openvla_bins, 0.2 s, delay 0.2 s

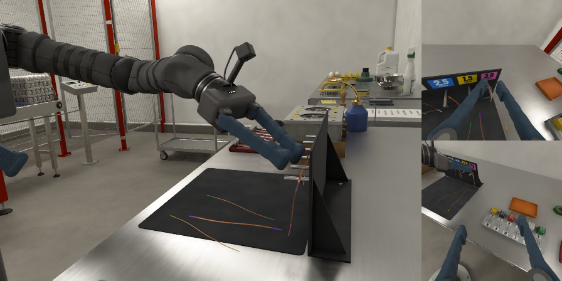R -239 33 355, 80 58 17, 16 7 -99, 124. L 117 21 512, 64 60 -48, -70 20 -69, 22. Camera 299, -5 -97 -25

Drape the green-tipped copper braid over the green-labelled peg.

128 128 128 128 128 128 255 119 126 138 112 106 137 45
